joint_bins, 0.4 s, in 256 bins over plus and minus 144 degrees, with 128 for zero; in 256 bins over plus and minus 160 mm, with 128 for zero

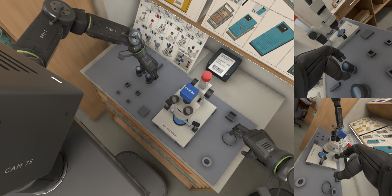R joints 117 83 -137 121 130 -32 -62, 407 -232 269, 9 25 -96, 37 89 26, 52, tips 13 7 104, 20 72 105, 5 72 105, -9 34 55, -18 33 50. L joints 74 46 -116 75 -42 40 86, 482 219 65, 0 0 -100, -1 100 0, 42, tips 12 -13 104, 20 -67 105, 5 -67 105, -8 -34 55, -18 -33 50. Torso joints 846. Base. Camera 144 -141 883, 28 32 -91, 68 -73 -5

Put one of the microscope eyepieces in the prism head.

128 128 128 128 128 128 128 165 128 128 128 128 128 128 128 128 128 128 128 128 128 128 128 127 127 128 127 128 128 127 94 128 125 128 128 134 128 128 134 128 128 128 128 128 128 128 128 128 128 128
